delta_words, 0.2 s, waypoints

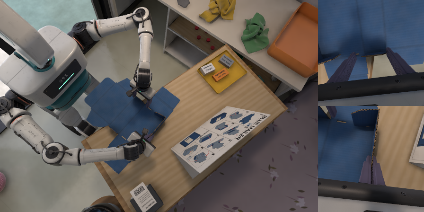R 8 1070 167, 32 87 39, 78 -1 -63, 3. L -50 1052 366, -8 99 -9, -78 -1 62, 87. Base. Camera 1113, 4 95 30, 100 -5 0

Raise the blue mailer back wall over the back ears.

R left 2 down 7 away 1 ccw 1 close 3 L right 10 up 10 near 7 cw 2 close 1 B500500500
